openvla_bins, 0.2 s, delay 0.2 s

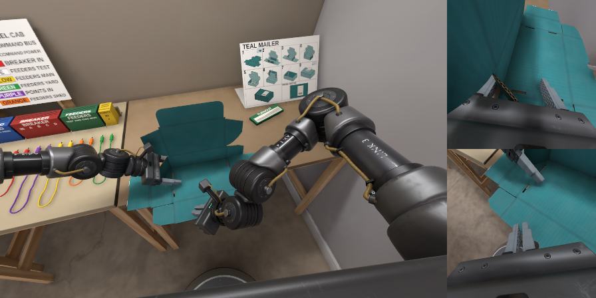R -83 196 579, -60 25 76, 46 -67 59, 6. L -179 87 696, 77 21 61, 25 78 -58, 78. Base. Camera 611, 0 -64 -77

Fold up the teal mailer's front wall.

129 139 139 126 131 128 0 128 128 128 128 128 128 181 128 128 128
